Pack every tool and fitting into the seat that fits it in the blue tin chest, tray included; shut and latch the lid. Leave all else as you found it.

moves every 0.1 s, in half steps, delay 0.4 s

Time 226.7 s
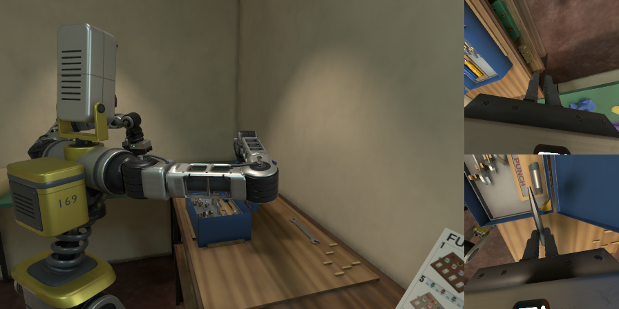C513 R510593474500600500595500532012e516551401 L400582534512598516407505536013e325534538

R479582534502502499500 L485496506
R491576516500502500500
R496558505
R500530500
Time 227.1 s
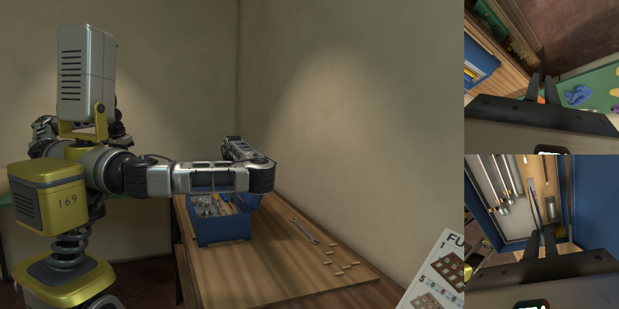C513 R499601489500600500595500530012e517552418 L382577539514596523413501549013e305539529

hold
hold
hold
R501500497
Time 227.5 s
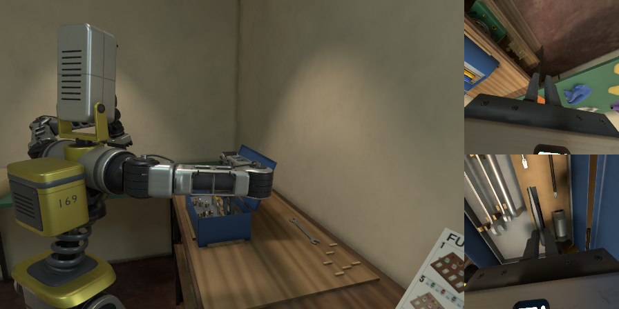C513 R497616493500600499596500529012e516559423 L381577540513597523413500550013e304540529

R501504497499502498500
R501508497e500496500
R499510498e500498500
R500512500e500502500
R500512500e500504500
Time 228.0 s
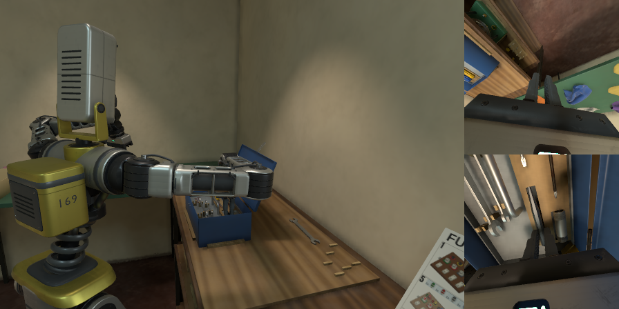C513 R497617492500600500596500529012e516559423 L381577540513597522413500549013e304540529

R500506500e500502500
hold
hold
hold
